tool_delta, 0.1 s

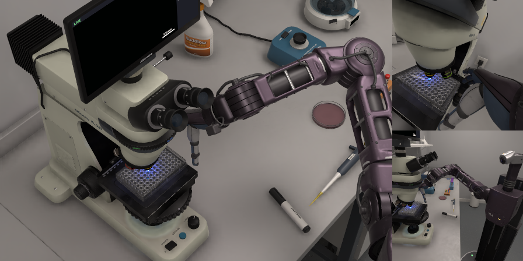R -62 1080 856, -30 91 -29, -80 -7 60, 81, tips 13 -11 103, 21 113 89, 3 97 104, -12 101 98, -30 101 74. Camera 1298, -1 77 64, 100 2 0

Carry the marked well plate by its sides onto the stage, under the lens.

R473498477501500500500t500500500i500500500m500500500r499501500l500500500
